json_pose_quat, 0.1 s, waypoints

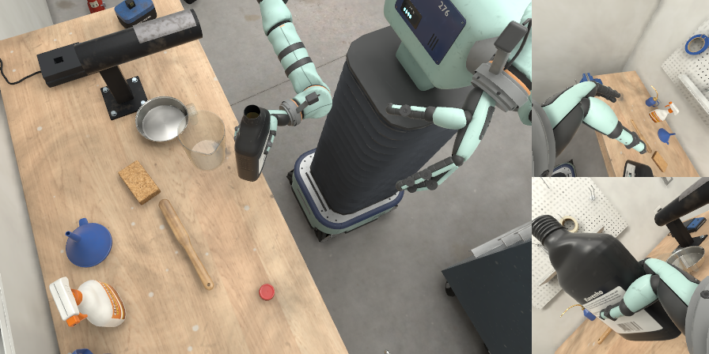R 514 66 1100, 71 70 0, 70 -71 -2, 51, tips 12 3 106, 18 66 105, 3 67 105. L 406 306 1438, 78 -41 -47, -20 -88 44, 81, tips 13 10 103, 18 -89 104, 3 -89 105. Camera 664 433 1875, -18 -33 -93, -91 41 3
{"right": {"position": [0.514, 0.066, 1.100], "rotation": [0.275, -0.656, -0.263, -0.651], "gripper": 0.051, "thumb": [0.012, 0.003, 0.106], "index": [0.018, 0.066, 0.105], "middle": [0.003, 0.067, 0.105]}, "left": {"position": [0.406, 0.306, 1.438], "rotation": [0.249, 0.858, 0.015, 0.449], "gripper": 0.081, "thumb": [0.013, 0.010, 0.103], "index": [0.018, -0.089, 0.104], "middle": [0.003, -0.089, 0.105]}}

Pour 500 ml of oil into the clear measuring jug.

{"right": {"position": [0.510, 0.062, 1.094], "rotation": [0.327, -0.678, -0.218, -0.621], "gripper": 0.036, "thumb": [0.018, 0.039, 0.100], "index": [0.017, 0.038, 0.096], "middle": [0.003, 0.053, 0.102]}, "left": {"position": [0.405, 0.307, 1.438], "rotation": [0.247, 0.859, 0.015, 0.448]}}
